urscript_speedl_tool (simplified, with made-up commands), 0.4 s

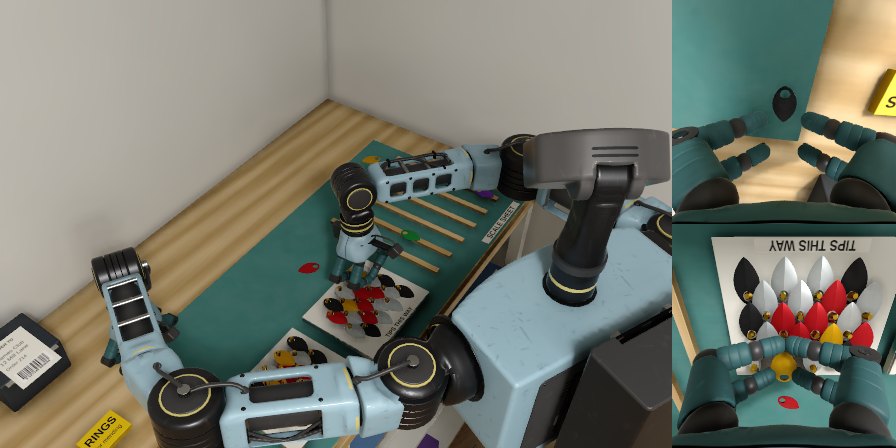R 31 974 869, 8 100 -6, -59 0 -81, 0, tips 19 -6 108, 19 8 108, -19 15 109, -19 -16 109. L -355 993 715, -2 100 2, -48 0 -88, 28, tips 18 22 109, 19 -22 110, -19 -21 109, -19 22 109. Base. Camera 1023, -1 69 72, 100 2 0

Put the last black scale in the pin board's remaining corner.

right: speedl(in_tool([0.000, 0.000, 0.003, 0.01, 0.00, 0.00]), a=5)
right: rq_move(255)
right: set_thumb([0.000, 0.000, 0.000])
right: set_index([0.000, 0.000, 0.000])
right: set_middle([0.000, 0.000, 0.000])
right: set_ring([0.000, 0.000, 0.000])
left: speedl(in_tool([0.000, 0.000, 0.000, 0.00, 0.00, 0.00]), a=5)
left: rq_move(191)
left: set_thumb([0.000, 0.000, 0.000])
left: set_index([0.000, 0.000, 0.000])
left: set_middle([0.000, 0.000, 0.000])
left: set_ring([0.000, 0.000, 0.000])
set_base([0.000, 0.000, 0.000])
